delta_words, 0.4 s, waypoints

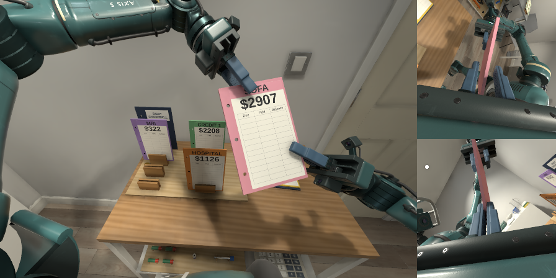R 178 213 248, -89 -40 23, -10 66 74, 4. L 78 115 320, 63 63 -45, 11 -65 -75, 27. Base. Head 17 37. Camera 1337, 0 60 80, 100 0 0

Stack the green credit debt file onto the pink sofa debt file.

R right 13 down 15 away 14 tipnear 4 cw 2 close 4 L left 30 up 27 away 22 tipaway 0 open 5 B500500500 E499499
